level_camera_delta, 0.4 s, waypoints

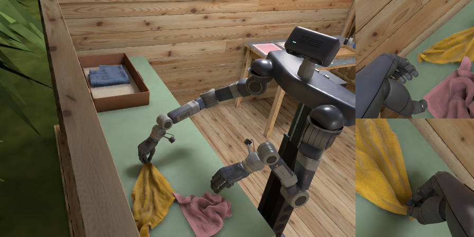R -65 1130 1187, 1 100 0, -77 1 -64, 0, tips 13 36 125, 22 50 126, 2 52 128, -13 47 122, -27 49 109. L 259 927 861, -17 99 4, 96 15 22, 50, tips 15 -14 125, 21 -79 126, 4 -80 125, -13 -79 122, -27 -82 109. Base. Camera 1165, 5 58 82, 100 -9 0

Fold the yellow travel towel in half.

R500501527500505500499t509551470i496473485m503482490r500500500l500501500 L500500500500500500501t500500500i500500500m500500500r500500500l500500500 B500500500
